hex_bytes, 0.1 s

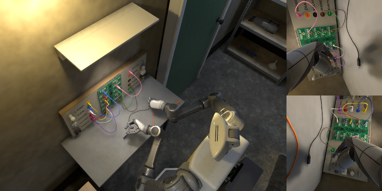R 146 1388 887, -13 53 84, -99 -9 -9, 9, tips 16 32 135, 17 69 135, 7 47 80, -11 43 71. L -31 1383 626, -81 53 -23, 31 7 -95, 9, tips 16 -33 134, 16 -69 135, 7 -47 80, -11 -44 71. Base. Camera 1492, 5 83 55, 100 -6 0

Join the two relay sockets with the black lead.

8107F38298A27DE80CE918008008008008008008008008008008008008087F982573A7DB7CFEB0800800800800800800800800800800800800800800800
